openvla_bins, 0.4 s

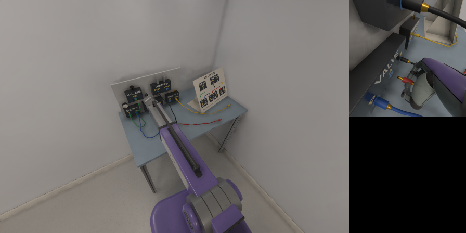R -165 -50 1065, -39 45 80, 85 -17 50, 0, tips 17 37 103, 20 60 104, 7 32 70, -8 28 64, -17 31 56. Base. Camera 775, 0 -70 -72

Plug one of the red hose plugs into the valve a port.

122 121 135 124 131 127 0 128 128 128 128 128 128 128 128 128 128 128 128 128 128 128 128 128 128
